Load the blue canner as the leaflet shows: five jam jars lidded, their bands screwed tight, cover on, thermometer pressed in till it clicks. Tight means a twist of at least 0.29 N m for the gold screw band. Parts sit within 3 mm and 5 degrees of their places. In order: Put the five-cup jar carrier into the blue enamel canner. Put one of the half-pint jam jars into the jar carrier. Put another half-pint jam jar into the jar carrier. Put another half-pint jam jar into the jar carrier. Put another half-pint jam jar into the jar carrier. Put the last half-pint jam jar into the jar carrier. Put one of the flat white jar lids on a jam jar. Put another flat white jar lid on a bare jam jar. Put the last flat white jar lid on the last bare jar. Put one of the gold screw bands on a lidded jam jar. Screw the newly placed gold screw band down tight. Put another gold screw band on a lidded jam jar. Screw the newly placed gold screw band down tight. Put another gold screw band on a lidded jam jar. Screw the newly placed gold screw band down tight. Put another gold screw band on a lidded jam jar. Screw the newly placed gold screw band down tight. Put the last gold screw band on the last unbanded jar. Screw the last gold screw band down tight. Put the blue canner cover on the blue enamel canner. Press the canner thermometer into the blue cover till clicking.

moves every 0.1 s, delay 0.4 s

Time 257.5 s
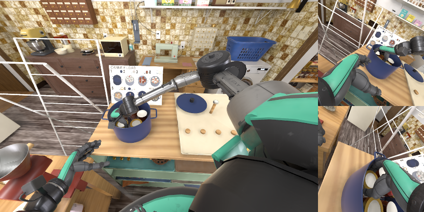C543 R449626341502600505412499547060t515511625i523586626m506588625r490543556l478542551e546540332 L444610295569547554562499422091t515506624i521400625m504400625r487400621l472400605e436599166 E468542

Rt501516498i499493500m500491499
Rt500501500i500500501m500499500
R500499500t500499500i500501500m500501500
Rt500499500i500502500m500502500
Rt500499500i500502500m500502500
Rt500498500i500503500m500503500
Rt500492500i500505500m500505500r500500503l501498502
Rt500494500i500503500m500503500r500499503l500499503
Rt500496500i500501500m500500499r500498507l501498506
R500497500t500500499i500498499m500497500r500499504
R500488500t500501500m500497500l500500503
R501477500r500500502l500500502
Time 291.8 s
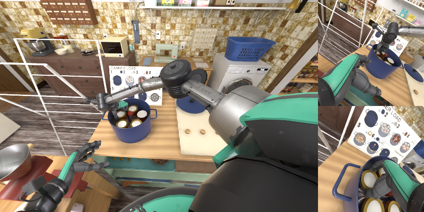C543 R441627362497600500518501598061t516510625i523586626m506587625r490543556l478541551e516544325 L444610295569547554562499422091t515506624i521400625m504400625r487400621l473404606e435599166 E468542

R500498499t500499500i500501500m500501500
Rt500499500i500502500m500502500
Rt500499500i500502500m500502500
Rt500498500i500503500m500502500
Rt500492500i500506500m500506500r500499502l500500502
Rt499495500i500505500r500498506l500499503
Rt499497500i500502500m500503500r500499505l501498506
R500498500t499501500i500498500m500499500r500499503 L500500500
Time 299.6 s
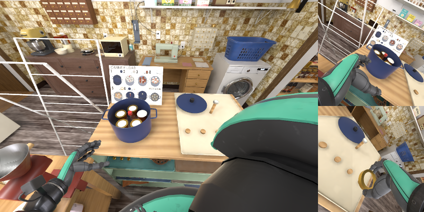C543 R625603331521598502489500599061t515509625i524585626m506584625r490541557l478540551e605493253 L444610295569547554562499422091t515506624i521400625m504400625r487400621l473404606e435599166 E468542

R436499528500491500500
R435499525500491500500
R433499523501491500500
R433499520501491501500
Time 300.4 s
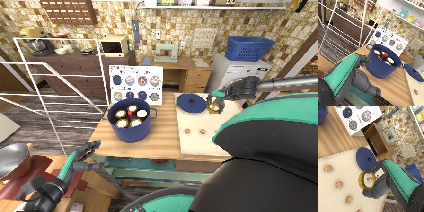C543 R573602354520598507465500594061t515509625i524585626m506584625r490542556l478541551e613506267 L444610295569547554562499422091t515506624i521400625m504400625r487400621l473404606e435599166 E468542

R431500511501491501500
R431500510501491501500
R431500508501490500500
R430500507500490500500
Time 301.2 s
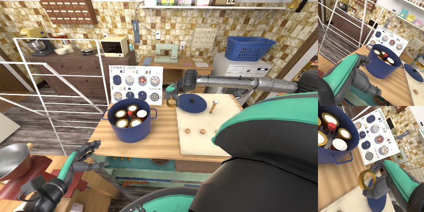C543 R518602364517598512442500582061t515509625i524585626m506584625r490542556l478541551e604541304 L444610295569547554562499422091t515506624i521400625m504400625r487400621l473404606e435599166 E468542

R446501502500493501500
R461500502501495501500
R475500501501496500500
R489500501
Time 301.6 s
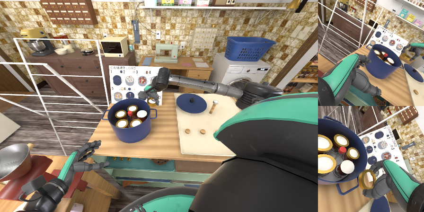C543 R490603367515598513432501573061t515509625i524585626m506584625r490542556l478541551e584558319 L444610295569547554562499422091t515506624i521400625m504400625r487400621l473404606e435599166 E468542

R496500500
R500500500500500501500
hold
hold
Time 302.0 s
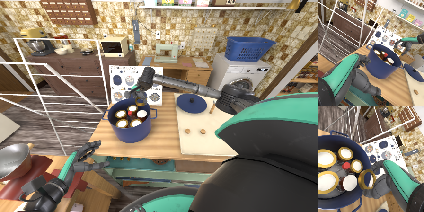C543 R475603368514598515427500568061t515509625i524585626m506584625r490542556l478541551e569563324 L444610295569547554562499422091t515506624i521400625m504400625r487400621l473404606e435599166 E468542

hold
hold
hold
Rt501535493r499501499l500501500
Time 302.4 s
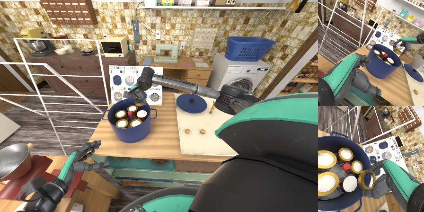C543 R474603368514598515427500568061t515509625i524585626m506584625r490542556l478541551e568563324 L444610295569547554562499422091t515506624i521400625m504400625r487400621l473404606e435599166 E468542

R501500501
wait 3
R500509496
R501520493499500500500
R502533489498500501500
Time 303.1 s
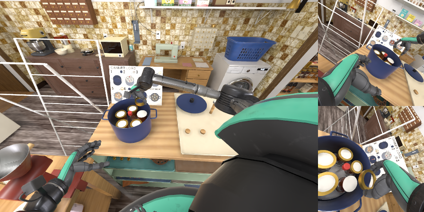C543 R475603368514598515427500568061t514509625i524585626m506584625r490543556l478542551e568563324 L444610295569547554562499422091t515506624i521400625m504400625r487400621l473404606e435599166 E468542

R503539489
R502537492499499501500
R501529497t503535493
R500519500e500503499
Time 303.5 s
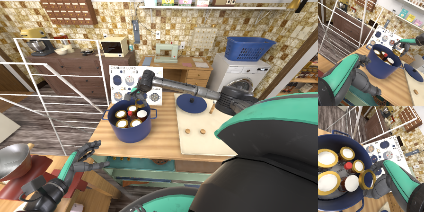C543 R475607367514598515427500568061t514509625i524585626m506584625r490543556l478542551e569565323 L444610295569547554562499422091t515506624i521400625m504400625r487400621l473404606e435599166 E468542

R500514499
R500511500
R500512500500501500500
R501510500500505499500
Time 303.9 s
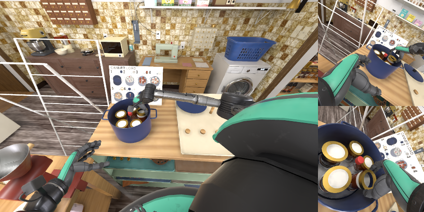C543 R475621364512598513427500568061t514509625i524585626m506584625r490543556l478542551e570569320 L444610295569547554562499422091t515506624i521400625m504400625r487400621l473404606e435599166 E468542

R501509500500510499500t505536493
R500506501500517500500
R500506501499524500500
R501505501499529500500
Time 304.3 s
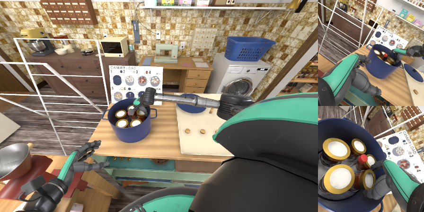C543 R475624364511598513427499568061t513508624i524584625m506584625r490543556l478542551e570570321 L444610295569547554562499422091t515506624i521400625m504400625r487400621l473404606e435599166 E468542

R500506501499532500500
R500506501500530499500
R500505500500527499500t506536493m500485498e475507500
R501505500500520500500
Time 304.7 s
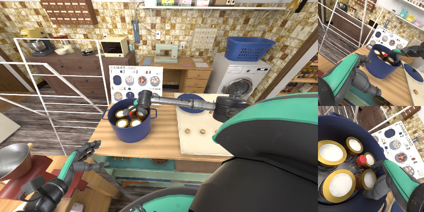C543 R475625364514598510443499582061t513508624i524584625m506583624r490543556l478542551e566573320 L444610295569547554562499422091t515506624i521400625m504400625r487400621l473404606e435599166 E468542

R501505501499514500500
hold
hold
Rt507536493
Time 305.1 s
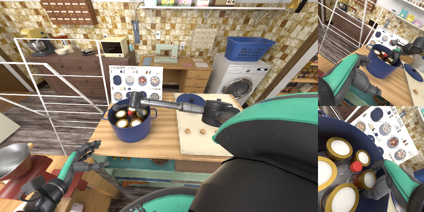C543 R475625364517598504480500598061t513508624i524584625m506583624r490543556l478542551e556577320 L444610295569547554562499422091t515506624i521400625m504400625r487400621l473404606e435599166 E468542

hold
R500504500
R500496500
R500486500
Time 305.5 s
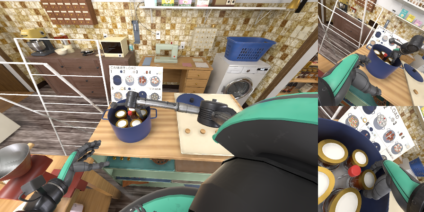C543 R475625364517598501492500600061t514508624i524584625m506583625r490543556l478542551e552578320 L444610295569547554562499422091t515506624i521400625m504400625r487400621l473404606e435599166 E468542

R500472501500499500500
R500461501501494500500
R500456499500477500500t501536493
R500456498500460500500
